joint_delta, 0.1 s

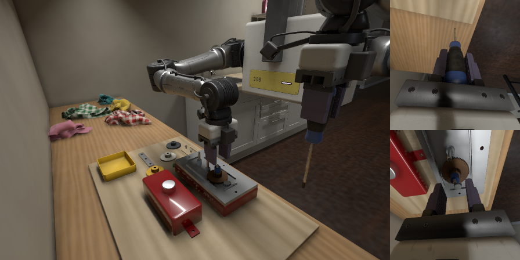R joints 81 7 -91 99 81 -89 4, 431 79 138, 0 0 -100, -100 3 0, 37. L joints 94 65 -75 123 102 -105 149, 407 303 317, 0 0 -100, -100 3 0, 29. Torso joints 382. Base. Camera 761 436 427, -53 -75 -40, -80 59 -3

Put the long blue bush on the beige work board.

R499501499500499501499501 L500500500500500500500472 B500500500
